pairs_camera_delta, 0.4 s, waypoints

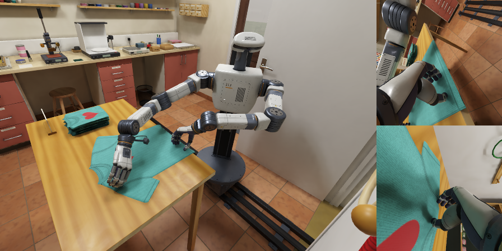R -298 222 744, -54 83 11, 53 44 -73, 44, tips 14 17 124, 21 76 125, 4 76 125, -12 76 122, -27 78 109. L -36 103 947, -35 88 31, 66 47 -58, 44, tips 15 -17 124, 21 -77 125, 4 -75 125, -12 -76 122, -28 -78 109. Base. Camera 625, 5 -83 -55

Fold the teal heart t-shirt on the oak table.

R: position x=+0 y=+2 z=+0 rotation rx=-0.3 ry=+0.3 rz=-0.5 grip=-12 thumb thumb_x=+1 thumb_y=+5 thumb_z=+0 index index_x=+0 index_y=-7 index_z=+0 middle middle_x=+0 middle_y=-8 middle_z=+0 ring ring_x=+0 ring_y=-8 ring_z=+0 little little_x=+0 little_y=-6 little_z=+0 | L: position x=-1 y=+3 z=+1 grip=-13 thumb thumb_x=+0 thumb_y=-6 thumb_z=+0 index index_x=+0 index_y=+7 index_z=+0 middle middle_x=+0 middle_y=+8 middle_z=+0 ring ring_x=+0 ring_y=+8 ring_z=+0 little little_x=+0 little_y=+7 little_z=+0 | base forward=+0 left=+0 turn_left=+0.0
